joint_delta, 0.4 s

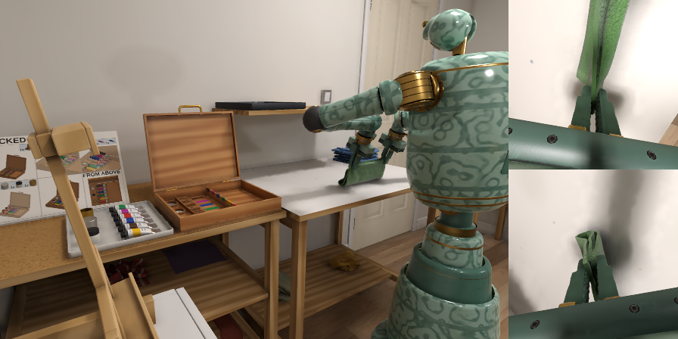R joints 44 33 -57 130 83 -136 30, 405 -134 101, 35 0 -94, -94 0 -35, 12. L joints 79 30 -95 126 83 -110 42, 400 86 99, 35 0 -94, -94 0 -35, 8. Torso joints 331. Base. Camera -506 1142 397, 83 -51 -23, -52 -85 0

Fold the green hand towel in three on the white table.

R586499500494624449560497 L558504530494584490483499 B500500500
